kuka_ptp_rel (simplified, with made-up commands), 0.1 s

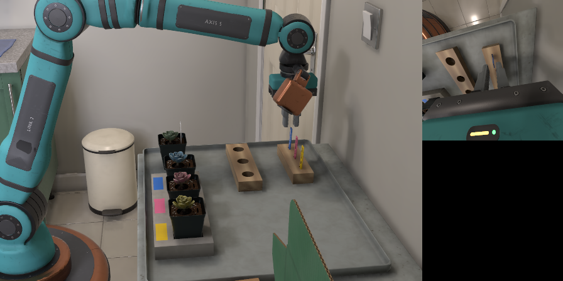R joints 12 15 85 0 80 81, 793 -152 107, 0 0 -100, 100 -4 0, 16. Camera 395 -1440 651, 14 90 -41, 99 -15 -1

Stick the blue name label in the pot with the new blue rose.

PTP_REL {A1 0.03, A2 -0.07, A3 0.34, A4 0.02, A5 -0.51, A6 -0.23}
